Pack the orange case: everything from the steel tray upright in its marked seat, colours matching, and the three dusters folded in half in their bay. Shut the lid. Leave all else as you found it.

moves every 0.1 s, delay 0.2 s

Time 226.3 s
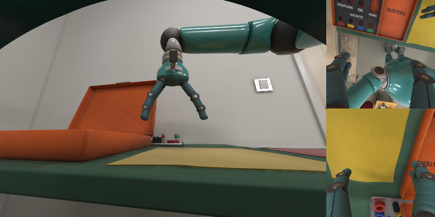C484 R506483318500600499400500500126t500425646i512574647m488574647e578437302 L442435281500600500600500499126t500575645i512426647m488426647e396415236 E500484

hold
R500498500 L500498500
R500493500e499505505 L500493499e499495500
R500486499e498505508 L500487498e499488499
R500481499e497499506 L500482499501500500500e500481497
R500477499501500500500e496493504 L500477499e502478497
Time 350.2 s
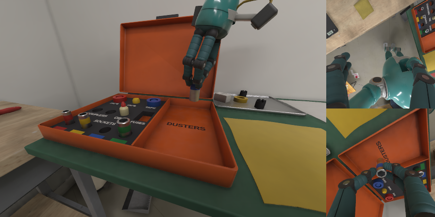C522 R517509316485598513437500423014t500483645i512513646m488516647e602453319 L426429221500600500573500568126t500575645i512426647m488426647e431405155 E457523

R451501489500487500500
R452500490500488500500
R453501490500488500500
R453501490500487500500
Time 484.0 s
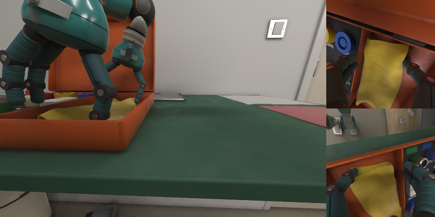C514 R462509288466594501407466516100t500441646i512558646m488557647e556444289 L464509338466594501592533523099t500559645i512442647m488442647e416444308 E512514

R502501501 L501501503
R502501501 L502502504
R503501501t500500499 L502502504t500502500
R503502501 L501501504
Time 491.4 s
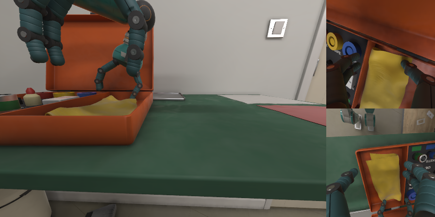C514 R474492290485599500401485504100t500441646i512558646m488557647e558433286 L460508344459591501588539527089t500554645i512447647m488448647e419442308 E512514

L502501496
L502501496
L502501497t500501501
L502501497
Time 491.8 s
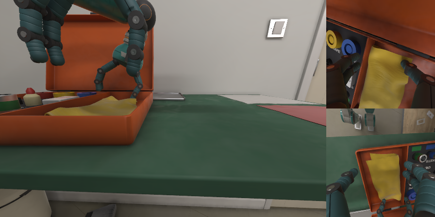C514 R474492290485599500401485504100t500441646i512558646m488557647e558433286 L461508343459591501588539527089t500553645i512447647m488448647e419442308 E512514

L502501496
L502502496t500502500
L502502496t500503500
L502502496
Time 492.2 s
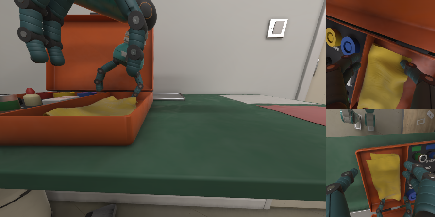C514 R474492290485599500401485504100t500441646i512558646m488557647e558433286 L462508341460591502588539527088t500553646i512447647m488448647e419442308 E512514

L502501496
L502502496t500504499
L501502497
hold
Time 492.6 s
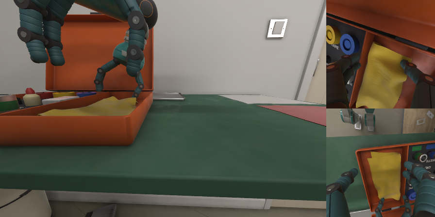C514 R474492290485599500401485504100t500441646i512558646m488557647e558433286 L462508340460591502588538527088t500553646i512447647m488448647e419441308 E512514

L500501499
Lt500503500
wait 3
L500500500
L500498500
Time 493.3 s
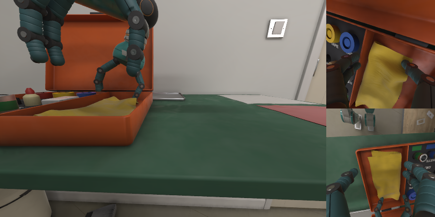C514 R474492290485599500401485504100t500441646i512558646m488557647e558433286 L463508339460591502588538527090t500555645i512447647m488448647e419441308 E512514

L501494500
L501490500t500501500
L504487500499501499500t500498500
L507486499499502497500
L510488498499504495500
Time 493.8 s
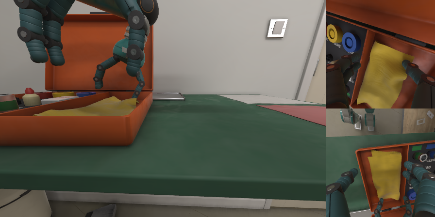C514 R474492290485599500401485504100t500441646i512558646m488557647e558433286 L463506339459591501588539527092t500556645i512447647m488448647e420440308 E512514

L512489497498505494500
L513490497498505493500
L513490497498504493500
L513490497498505493500
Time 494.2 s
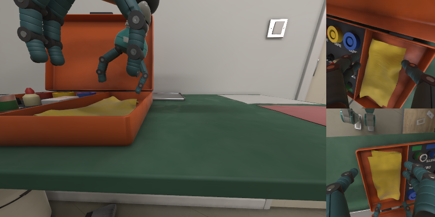C514 R474492290485599500401485504100t500441646i512558646m488557647e558433286 L467500338465594501592534521090t500555645i512447647m488448647e420438307 E512514

L513490497498505493500
L513490497498505494500
L513491497498504494500
L512492498499504494500
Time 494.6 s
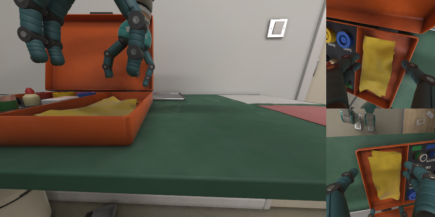C514 R474492290485599500401485504100t500441646i512558646m488557647e558433286 L473496337476597501596524514090t500555645i512447647m488448647e419437307 E512514

L509494498499504495500
L506495499499502497500e500495498
L504497499499501498500
hold
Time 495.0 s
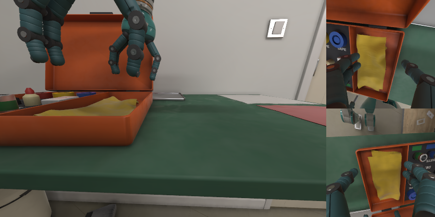C514 R474492290485599500401485504100t500441646i512558646m488557647e558433286 L478492336484599500598516507090t500555645i512447647m488448647e419437307 E512514

hold
hold
hold
B501497497
B503491492
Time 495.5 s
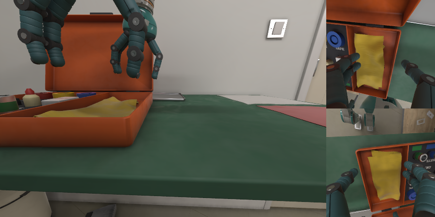C514 R474492290485599500401485504100t500441646i512558646m488557647e558433285 L479492335485599500599515506090t500555645i512447647m488448647e419436306 E512514

B505485487
R503500501 B507479482
B509474478
B511470474
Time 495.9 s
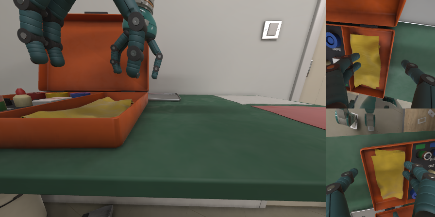C514 R474492290486599500401486504100t500441646i512558646m488557647e558433285 L479492335486599500599514506090t500555645i512447647m488448647e420436306 E512514

B512467471
B512465469
B512465469
B511465469
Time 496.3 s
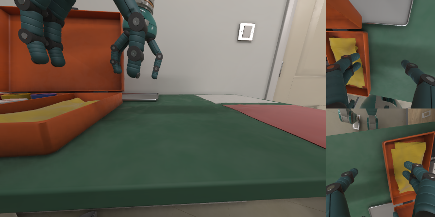C514 R474492290485599500401485504100t500441646i512558646m488557647e558433285 L479492335486599500599514506090t500555645i512447647m488448647e420436306 E512514

B511466470
B510469473
B509473476
B508478480
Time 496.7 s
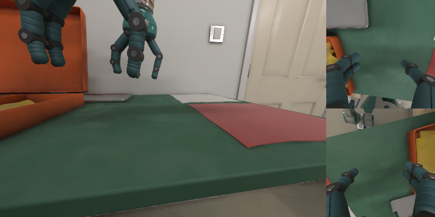C514 R474492290485599500401485504100t500441646i512558646m488557647e558433285 L479492335485599500599515506090t500555645i512447647m488448647e419436306 E512514

B506483485
B504489490
B502495495
hold
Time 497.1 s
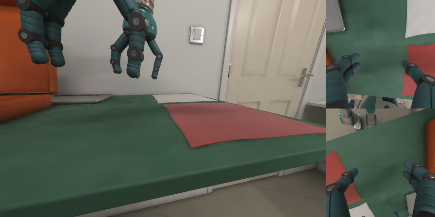C514 R474492290485599500401485504100t500441646i512558646m488557647e557433285 L479492335485599500599515506090t500555645i512447647m488448647e419436306 E512514

hold
hold
hold
R503500500t500502500i500497500m500499500 L503500500t500497500i500502500m500501500
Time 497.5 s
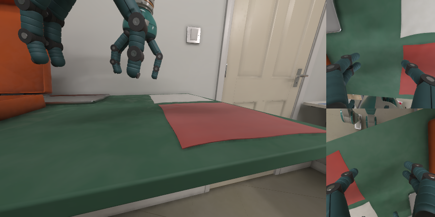C514 R474492290485599500401485504100t500441646i512558646m488557647e558433285 L479492335485599500599515506090t500555645i512447647m488448647e420436306 E512514

R506500500500499500500t500510500i500489500m500490500 L505500500t500489500i500510500m500510500
R511501501500499499500t500511500i500488500m500489500 L508501501500499499500t500488500i500511500m500511500
R516501501500498499500t500509500i500488500m500489500 L512501501t500491500i500511500m500511500
R521501501500498498500t500506500i500489500m500489500 L516501501500499498500t500495500i500505500m500504500
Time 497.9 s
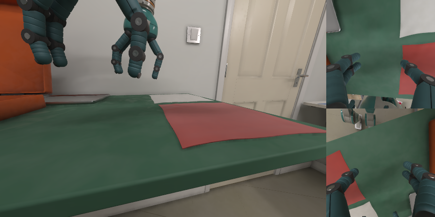C514 R476492290485599500401485503094t500444646i512554646m488555647e559433285 L480492335485599500599515506084t500551645i512450647m488450647e420436306 E512514

R525501501500497498500t500504500i500495500m500496500 L519501501500498498500t500507500i500500499m500500499
R529502502500497498500t500505500i500496500m500496500 L522502501500498498500t500499500i500506499m500506499
R533502502500496497500t500496500i500499500m500499500e526500495 L525503501500498498500t500497500i500502500m500502500
R535502502500496497500t500503500i500492500m500493499e528499493 L526503501501498497500t500490499i500506500m500506500
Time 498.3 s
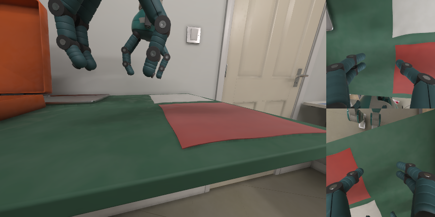C514 R484493291488599500401488500071t500454646i512541646m488542647e566434285 L487492336488599499599512508067t500544646i512459647m488459647e425437308 E512514

R534502502500496497500i500499500m500498500 L525502501501498497500t500498500i500499500m500499500
R534502502500496497500m500499500 L525502502500498498500t500499500
R534502502500496497500i500501500m500499500 L526502502500498498500t500501500
R534502502500497497500t500510499i500493499m500492499 L526502502500498497500
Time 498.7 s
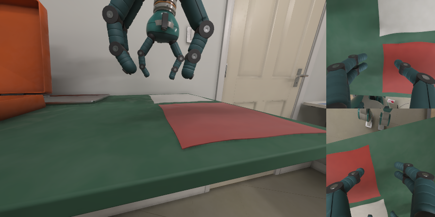C514 R499494292491600500401491494064t500456646i512537647m488538647e578435283 L498493336492600500599508511058t500539645i512463646m488463646e433438310 E512514

R534502502500497497500t500502500i500501500m500501500 L526502501501498497500
R534502502500496497500e526501487 L525503501501498497500
R534503502500496497500m500504500 L525503501500498497500
R533506502500496498500 L525506502500498498500
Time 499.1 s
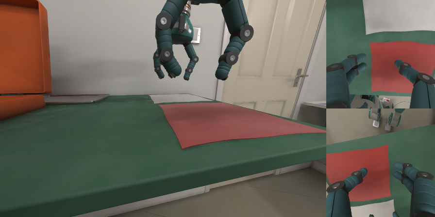C514 R514494293495600499401495489055t500463645i512535646m488535646e590437279 L509494337495600499599505514061t500540645i512461646m488461646e443439311 E512514

R531510502500497498500 L524510502500498498500
R524515501 L521516501
R517519501 L517518501
R511518501 L512517501e513507500
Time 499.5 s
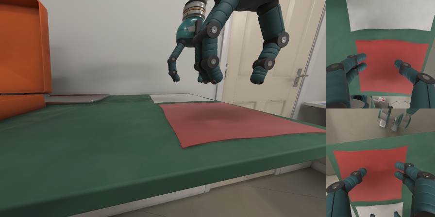C514 R528497294498600500401498483062t500460646i512539646m488539646e601439273 L520497338498600499598502517061t500540645i512461646m488461646e452442311 E512514

R508514501 L508515501e509505500
R505510500 L505510500
R503506500 L504507500
R501503500
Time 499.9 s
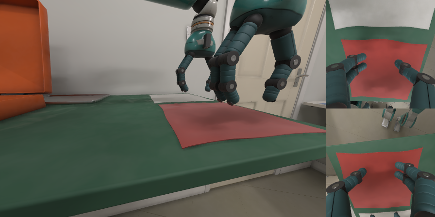C514 R534504294499600499401499483062t500460646i512539646m488539646e605443271 L526504338499600499598502518061t500540645i512461646m488461646e457445311 E512514

hold
hold
hold
R500500500
R500501500 L500501500
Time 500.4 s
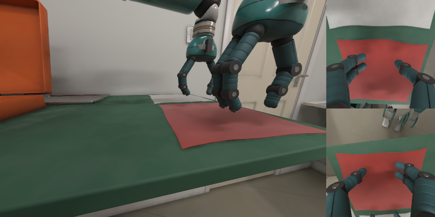C514 R534506294499600499401499483062t500460646i512539646m488539646e606444271 L527506338499600499598501518061t500540645i512461646m488461646e458446311 E512514

R500502500 L500502500
R500505500500499500500 L500505500
R500508500 L500508500
R500510499 L501510500501500500500
R499510499 L501510500
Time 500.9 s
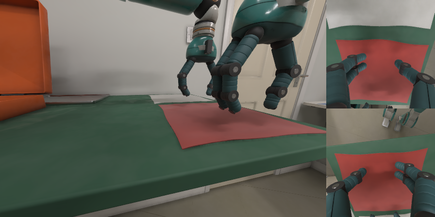C514 R535507294499600499402499483062t500460646i512539646m488539646e606444271 L527507338499600499598501518061t500540645i512461646m488461646e458447311 E512514

R499510499 L501510499
R500510500 L500510499500501499500
R500509500501500500500 L500508500
R500506499e499499500 L500506501500500500500
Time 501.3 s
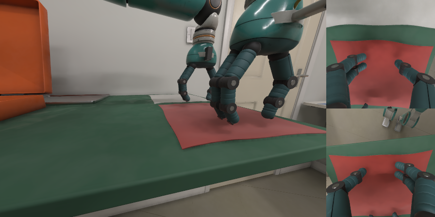C514 R534512294499600499402499482062t500460646i512539646m488539646e606447272 L527511338499600500598501518061t500540645i512461646m488461646e458449312 E512514

R500503499
R500501500
L500501500
hold
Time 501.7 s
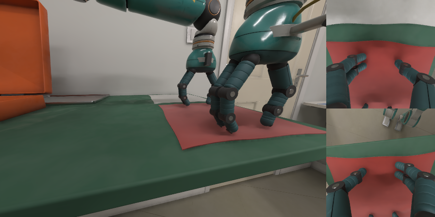C514 R534514293499600500402499482062t500460646i512539646m488539646e606447272 L527514338499600500599501517061t500540645i512461646m488461646e458450312 E512514

hold
hold
R500501500 L500501500
L500502500
R500502500 L500502500
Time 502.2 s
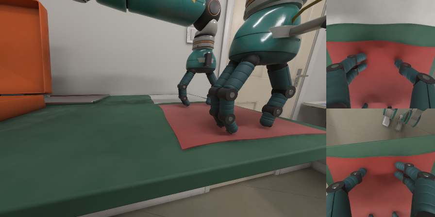C514 R534515294499600500402499482062t500460646i512539646m488539646e606447272 L527515338499600500599501517061t500540645i512461646m488461646e458450312 E512514

R500502500 L500502500
R500502500 L500502500
hold
hold
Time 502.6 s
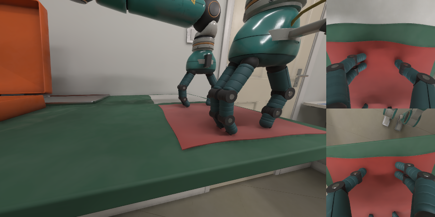C514 R534515294499600500402499482062t500460646i512539646m488539646e606448272 L527515338499600500599501517061t500540645i512461646m488461646e458451312 E512514

R500502500t500509500i500492500m500492500 L500501500t500492500i500508500m500508500
Rt500512500i500488500m500488500 Lt500488500i500512500m500512500
Rt500512500m500488500 L500502500t500488500i500512500m500512500
Rt500513499i500488500m500488500 Lt500488500i500512500m500512500
R500502500t500513499i500488500m500488500 Lt500488500i500512500m500512500
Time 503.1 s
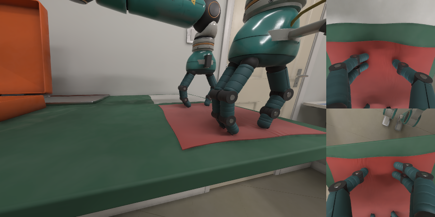C514 R534515294499600500402499482050t500466646i512534647m488531647e606448272 L527515338499600500599501517047t500532645i512469646m488467647e458451312 E512514

Rt500500499i500488500m500489500 Lt500488500i500511500m500500499
Rt500510497i500491498m500493498 L502502500t500491497i500507498m500510498
R503502500t500520493i500482495m500487495 Lt500482492i500513495m500520495
Rt500528489i500477492m500483493 Lt500476488i500518493m500526493
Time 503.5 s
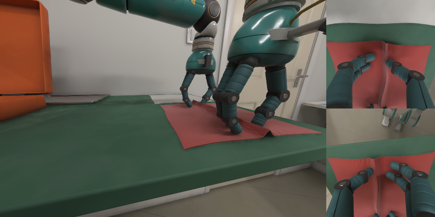C514 R534515294498600500402499482031t500474645i512528647m488517647e606448272 L527515338499600500599501517026t500519646i512482646m488470647e458451312 E512514

Rt500521491i500481494m500485494 Li500515494
Rt500513495i500487496m500489496 Lt500489495i500512496m500513496
R499501500t500511496i500492498m500489496 L499501501t500492497i500510497m500508498
Rt500509497m500490497 Lt500494499i500508498m500505499
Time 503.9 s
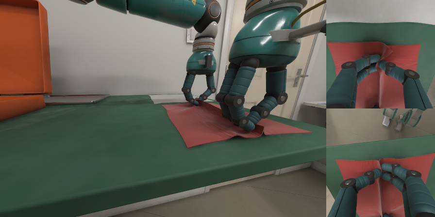C514 R534516294499600500402499482000t500494639i512509642m488508643e606448272 L527516338499600500599501517000t500503638i512491643m488490642e458451312 E512514

R500502500t500506498i500495499m500491497 L500502501t500496500i500506499m500503500
Rt500503500i500497500m500494499 Lt500499501i500504499m500501500
Rt500500501i500499500m500496499 L499503501t500502502i500503500m500499501
Rt500498502i500501501m500498500 Lt500503502i500501500m500498501
Rt500497502m500499500 L499502501t500503503i500500501
Rt500496502i500502501m500499501 Lt500503502i500499501m500497501
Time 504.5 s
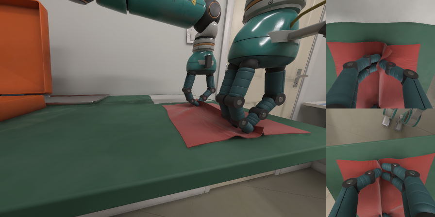C514 R534516294499600501402499482000t500494641i512510644m488508645e606448272 L527516338499600500599500517000t500506642i512492644m488490644e458451312 E512514

Rt500497502i500503501m500500501
Rt500497502 Lt500502501i500498501m500498501
Rm500501501 Lt500502501
Ri500503502 Lt500503501m500498501
Li500498501
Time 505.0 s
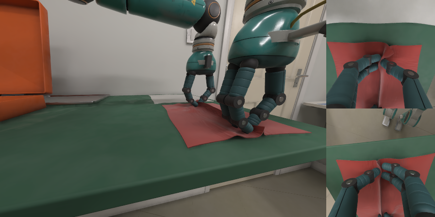C514 R534516294499600500402499482002t500491644i512511645m488508646e606448272 L527516338499600500599501517002t500509644i512492645m488488645e458451312 E512514

Rt500502499i500499500m500497499 Lt500498499i500502500m500502500
Rt500511495i500492497m500491496 Lt500489495i500508497m500508498
Rt500519490i500485494m500484493 Lt500481489i500515493m500514494
R501501500t500520489i500484493m500483492 Lt500480488i500516492m500516493
Lm500515493
R500501500t500520489i500486494m500482492 Lt500482490m500514494
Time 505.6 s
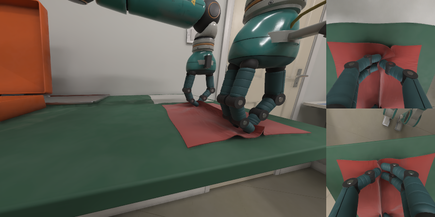C514 R534516294499600500402499482000t500493643i512508644m488507645e606448272 L527516338499600500599501517000t500505642i512493645m488491644e458451312 E512514

Rt500520488
Rm500482491
hold
R500501500
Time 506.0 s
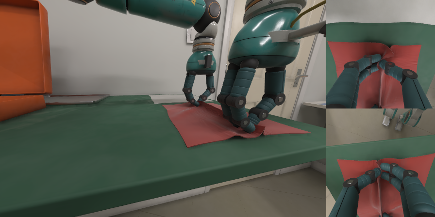C514 R534516294499600501402499482000t500493643i512507644m488507645e606448272 L527516338499600500599501517000t500504642i512493645m488491644e458451312 E512514

R500500500 L499501501
R500499500 L499500501
R500497500 L500497501
R500494500 L500494501
R500490500 L500491500
R500487500499501499500 L499488500
R500485500 L499485500
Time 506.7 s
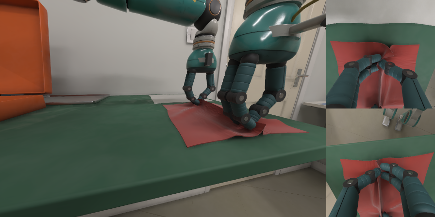C514 R534514294499600500402499482000t500493643i512507644m488507645e606447272 L527514338499600500599501517000t500504642i512493645m488492644e458450312 E512514

R499483500 L500482501500500499500
R500481500 L500480501
R500480500 L499480500i500517492
R499480499500501499500 L499480500
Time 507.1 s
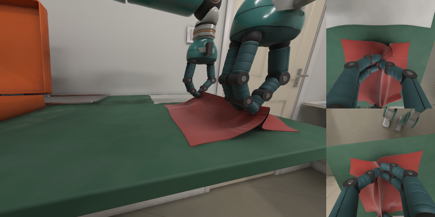C514 R534507294500600500401500483000t500493643i512507644m488507645e605444272 L527507338500600500599500517000t500504642i512493645m488492644e458447311 E512514

R499481500 L499480500
R498481500 L498480499
R496480500 L497480499
R494480500 L496481500500501500500
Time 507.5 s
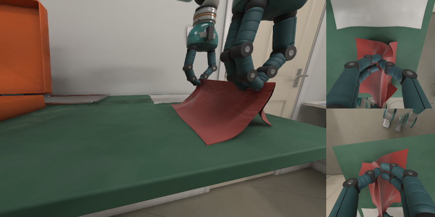C514 R534498294501600500401501484000t500493643i512507644m488507645e604440271 L527498338500600500599500517000t500504642i512493645m488492644e458443310 E512514

R493482500500501500500e492488500 L495482501500502500500
R491483500500502500500 L494482501500502500500
R489484501500503500500 L492484501499502500500
R488486501500503500500 L492486501499503500500
